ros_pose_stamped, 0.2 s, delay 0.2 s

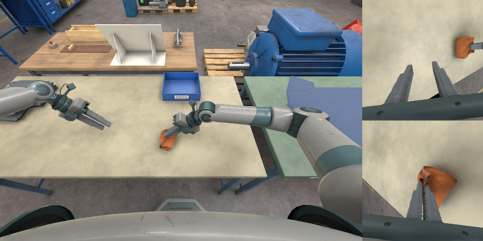R 493 72 64, 0 69 -73, 0 -73 -69, 4. L 508 372 130, 0 -53 -85, 0 -85 53, 44. Base. Head 0 54. Camera 128 2 705, 58 0 -81, 0 -100 0
right_pose: {position: {x: 0.4932, y: 0.0724, z: 0.0637}, orientation: {x: -0.929, y: 0.000, z: 0.003, w: 0.370}}
right_gripper: {position: 0.0039}
left_pose: {position: {x: 0.5076, y: 0.3717, z: 0.1298}, orientation: {x: 0.961, y: -0.002, z: -0.001, w: 0.275}}
left_gripper: {position: 0.0441}
base: {forward: 0.0000, left: 0.0000, turn_left: 0.000}
head: {pan: -0.001, tilt: 0.948}

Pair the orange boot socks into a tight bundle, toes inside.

right_pose: {position: {x: 0.4937, y: 0.0653, z: 0.0579}, orientation: {x: -0.914, y: -0.001, z: -0.001, w: 0.406}}
right_gripper: {position: 0.0000}
left_pose: {position: {x: 0.5077, y: 0.3716, z: 0.1299}, orientation: {x: 0.961, y: -0.002, z: -0.001, w: 0.275}}
base: {forward: 0.0000, left: -0.0001, turn_left: 0.000}
